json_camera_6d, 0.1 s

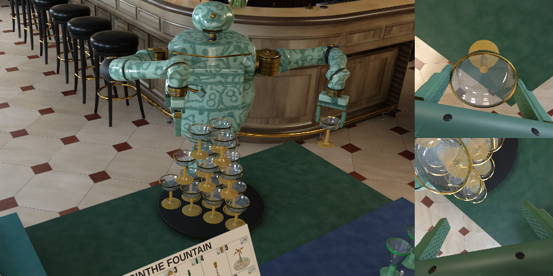R -105 -47 1655, -3 88 48, 6 48 -87, 110. L 509 -69 1932, -2 87 49, -88 -25 40, 89. Base. Camera 1136, 3 -88 -47
{"right": {"position": [-0.105, -0.047, 1.655], "rotation": [0.998, -0.005, 0.067, 0.061, 0.483, -0.873], "gripper": 0.110}, "left": {"position": [0.509, -0.069, 1.932], "rotation": [-0.466, 0.426, -0.776, -0.885, -0.246, 0.396], "gripper": 0.089}, "base": [0.000, 0.000, 0.000]}

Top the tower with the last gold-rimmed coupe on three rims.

{"right": {"position": [-0.133, -0.038, 1.637], "rotation": [0.998, -0.002, 0.068, 0.060, 0.481, -0.875], "gripper": 0.110}, "left": {"position": [0.494, -0.090, 1.879], "rotation": [-0.465, 0.427, -0.775, -0.885, -0.240, 0.399], "gripper": 0.084}, "base": [0.000, 0.000, 0.000]}
